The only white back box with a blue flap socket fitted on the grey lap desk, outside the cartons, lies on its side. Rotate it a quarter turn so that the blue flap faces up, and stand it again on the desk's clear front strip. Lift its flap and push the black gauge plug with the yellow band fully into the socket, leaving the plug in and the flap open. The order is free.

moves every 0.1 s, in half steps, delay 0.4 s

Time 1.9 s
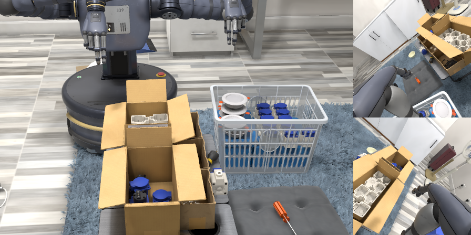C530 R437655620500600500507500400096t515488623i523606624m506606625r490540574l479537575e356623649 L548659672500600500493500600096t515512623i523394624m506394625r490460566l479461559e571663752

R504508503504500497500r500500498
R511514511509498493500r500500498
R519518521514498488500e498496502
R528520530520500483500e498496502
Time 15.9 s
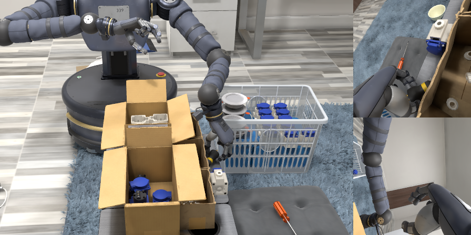C530 R477653633568553450573446542046t515516625i524578626m506577626r490540566l479539560e347646648 L532737593472595513417469547030t515476624i524431625m506431625r490460562l479461556e541688678

R495514463529490496500e537438511 L475434523488520517500t501482496i499509498l500499498
R497516465529488496500e538464503 L464442528487524520500r499499499
R498514467529488494500e535484497 L460446529487524522500m500509497r499499499l500499499e532490532
R498516467529490494500e533498492 L458450529487524522500
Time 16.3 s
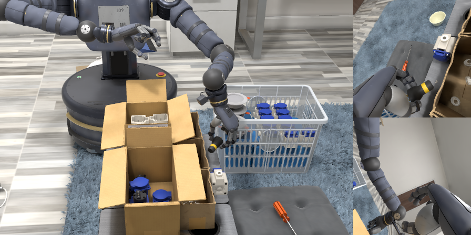C530 R477655627574559467567435535046t515516625i524578626m506577626r490540566l479539560e353621651 L535720594470595511420468551030t515476624i523432626m506431626r491460559l479461553e547683680

R498516467529490494500e528512488 L458450527487526520500
R500516466529490494500e522526485 L460452527487526520500t501482495r500499499l500499499
R499516466529490494500e518536482 L458450527485524522500
R499516466527490493500e518540482 L458450529487524522500
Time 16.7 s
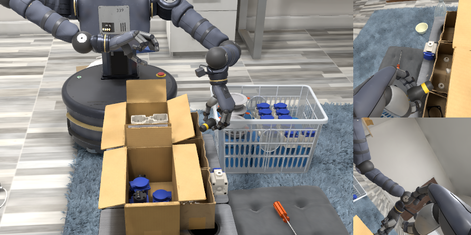C530 R476658620579560488561425525046t515516625i524578626m506577626r490540566l479539560e362617650 L526706601458590508435464567029t515476624i523432625m506431625r490459557l478459552e553682687

R500516466527488493500e524542483 L460448527487526522500
R512522471527490495500e532542484 L460450527487526522500
R527530481525492495500e538546485 L458452527485524522500
R535532493517494496500e532548488 L463458523487522519500
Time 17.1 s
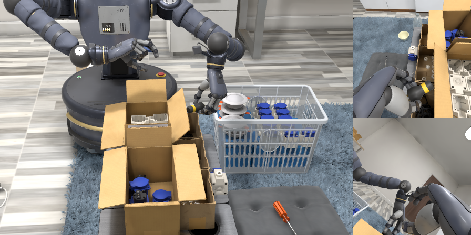C530 R476660614581558505557419514046t515516625i524578626m506577626r490540566l479539560e365623647 L518696606447585507453463580029t515476624i523432626m506431625r490458556l478458551e556682691

R534528500e519538492 L474468517492518515500
R524518503e504518499 L483480510495510509500t500483496r500499500
R512508502 L493494505497504506500
hold
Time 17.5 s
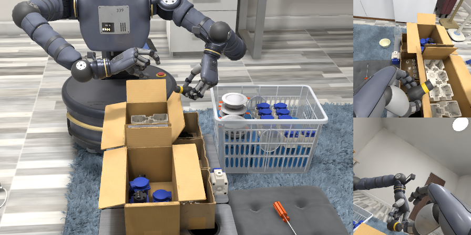C530 R480665609582551524553415501046t515516625i524578626m506577626r490540566l479539560e375638642 L507682613435575510477468592029t515476624i523432626m506431625r490458556l478458551e557683695

R500504498 L500504498
hold
hold
R516514502502500500500t500506500i500494500m500495500
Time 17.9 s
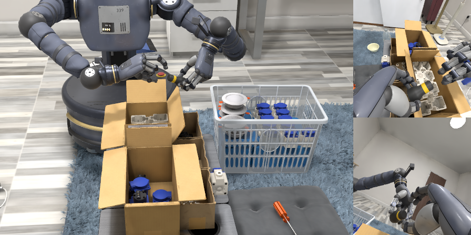C530 R484668610582551525552415500046t515516625i524578626m506577626r490540566l479539560e376641642 L504678616431571512486470594029t515476624i523432626m506431625r490457556l478458551e557684695

R531522506504498501500t500507500
R533524506504498501500t500506500i500493500m500494500
R527520506t500505500i500493500m500494500
R522516505t500505500i500493500m500494500
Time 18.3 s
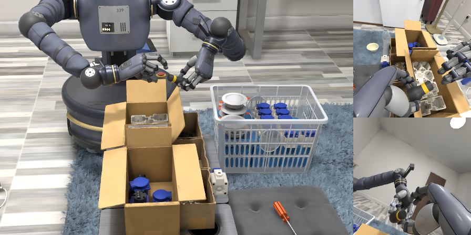C530 R485668610582551525553415500043t515518625i524576626m506576626r490540566l479539560e377642642 L504678616431571512486470594029t515476624i523432625m506431625r490457556l478458551e557684695

R518514502t500505500i500493500m500494500
R510508501t500505500i500493500m500494500
Rt500505500i500493500m500494500
Rt500500499i500497499m500494499
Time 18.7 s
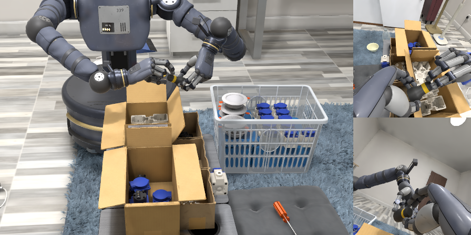C530 R492672612582551527553415499027t515525625i524566626m506568626r490540566l479539560e383645641 L504678615431571512486470594029t515476624i523432625m506431625r490457556l478458551e557684695

Rt500508498i499494498m500497498r500500499
Rt502522493i498489496m500492496r500500497l500500498
R500504498t503534487i497484494m499487494
Rt504536484i497481492m499484492r500500497l501500497
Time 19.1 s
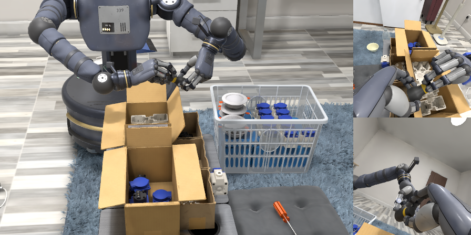C530 R493673613582551527553415499019t515527625i524561626m506561626r490540566l479539560e384646641 L504678615431571512486470594029t514476624i523432625m506431625r490457556l478458551e557684695

Rr500500497
Rt504534485r500500497l501501498 Lt500487497i500506499m500507498
Rm500483492r500500497l500500498 Lt500495499i500502499m500502499
Rr500500497l500500498 L502502498t500501500i500499500m500499500
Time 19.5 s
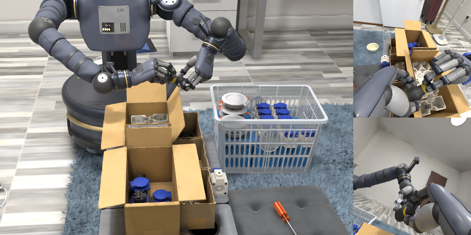C530 R493673613582551527553415499015t515530624i524560626m506561625r490540564l479539558e384646641 L504678615431571512486470594029t514476624i523432625m506431625r490457556l478458551e557684695

L506498497t500502500i499498500m500498500
Rr500501497l500501498 L513490496t500503500i500497500m500497500
L525478493t500504500i500496500m500496500
R498502498 L532470486500496500500t500509500i500490500m500490500r500500503l500502504
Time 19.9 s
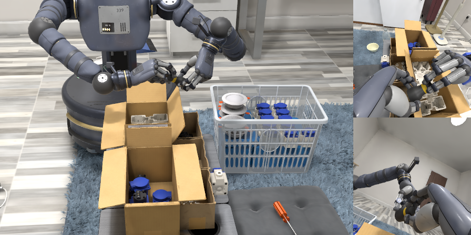C530 R493673613582551527553415499014t515531624i526558625m506562625r491540560l479540555e384646641 L504678615431571512486470594032t515477625i524431625m506430626r490457556l478458551e557684695

R487494494r499501499l500501498 L521476464497486504500i500491500m500492500r500501504l500501503
R473484492 L504490442497476508500r500502507l501502505
R462478501492502503500 L481506433497470510500l501500503
R460474515481506504500t505534485r500502499 L465518433497468510500t501500500r500499503l500500503
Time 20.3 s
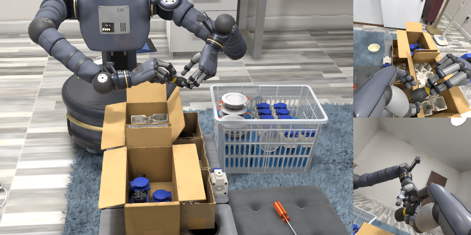C530 R493673612582551527553415499014t515531624i526558625m507562625r491541557l479541553e384646641 L508674614431571512485470594040t514481625i524427626m506426626r490457556l478458551e558682694

R468476528475510505500e434446511 L449528441495470507500r500500502l500500502
R479484538471512506500 L442536450495472507500
R485486540471510506500 L453546461497478506500l500500501
R485486540471510506500 L467554471497482506500r500501501l500500501
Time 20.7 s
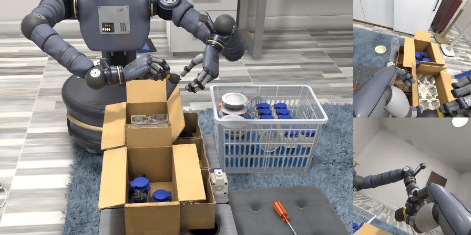C530 R486668613582553521554416503014t515531624i526558625m507562625r490542556l478542551e374640642 L505673600425566495468471590053t515487624i524419626m506419626r490459564l478460557e553682687

R485488540471510506500 L484554482497488504500
R485488540471510506500 L497550490500492502500r500500501
R485488540471510504500 L515538492500492502500
R485488540471510504500 L527524493497490504500l501501501
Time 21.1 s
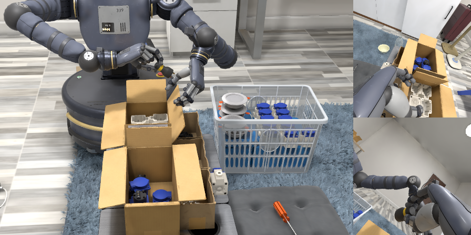C530 R481664621580560501559421517014t515531624i526558625m507562625r490543556l478542551e361633645 L495681590424562480454471584053t515487624i524419626m506419626r490460565l478460558e546689684

R485488540473512507500 L531522494497488504500
R486488543473512507500 L527524492499488504500
R487490541471510506500 L521524491500488502500
R485492538471510506500 L517524492500490502500
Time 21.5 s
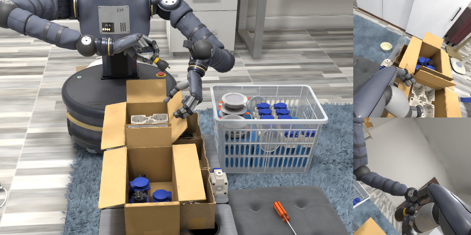C530 R478661630577561480564429529014t516531624i526558625m507562625r490543556l478542551e351634648 L498689588425560474449471581053t515487624i524419626m506419626r490460566l478460559e546693688

R485490540471510506500 L513520494500492502500
R487490539471510504500 L509512495498494502500
R490492531477508503500t506534484i494482492m499483491e494522501 L503492492498492502500
R491496521486506502500e502514500 L499476490499490504500
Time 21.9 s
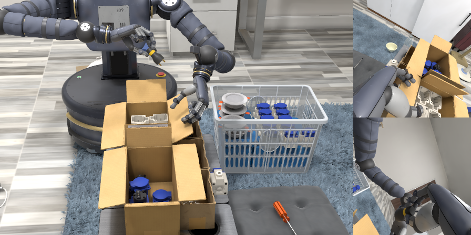C530 R474658638571558461570439538014t516531624i526558625m507562625r490543556l478542551e344642650 L503693586426558467443470577053t515487624i524419626m506419626r490460566l479461560e547695691

R495498509492504501500 L499480492500492502500
R500502502
hold
hold
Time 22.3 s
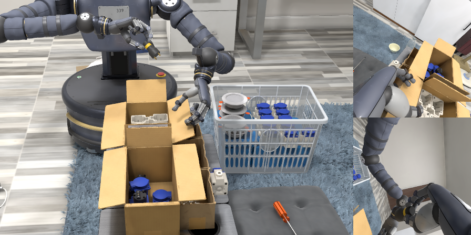C530 R472656645567552447574448543014t516531624i524559625m507561625r490543556l478542551e342648650 L504693585427557462439471574053t515487624i524419626m506419626r490460566l479461560e546696691

R500502500 L524504489497488504500
L547506480497476508500
L562512476497470510500
Rt503534485 L566516470495466509500
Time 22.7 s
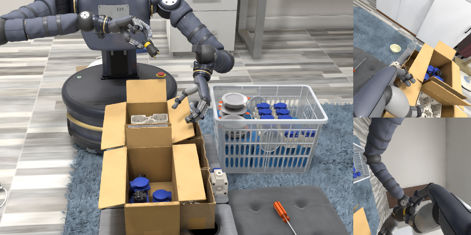C530 R471655645566551445575449543015t517531624i523560626m507561625r490543556l478542551e342650650 L504691584428557461438470572053t515487624i524419626m506419626r490460566l479461560e546695690

L569524469494464511500
L571534469494464511500
L573550467497464510500e492516499
L571560465497466510500e488516496
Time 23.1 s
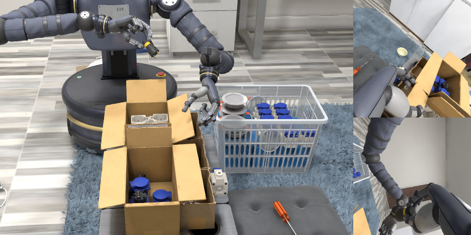C530 R471655645566551445575449543015t517531624i523560626m507561625r490543556l478542551e342650650 L515691579433551446427468561053t515487624i524419626m506419626r490460566l479461560e546696691

L569566465495466509500
L561568464495468509500
L527574461497476508500
L491574460497486504500
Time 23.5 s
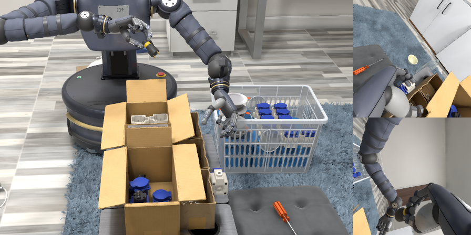C530 R471655645566551445575449543015t517531624i523560626m507561625r490543556l478542551e342650650 L533701571448543426415463538053t515487624i524419625m506419626r490460566l479461560e542701691

L476560467
L477540477
Rt502534485i497481492 L485520488
hold
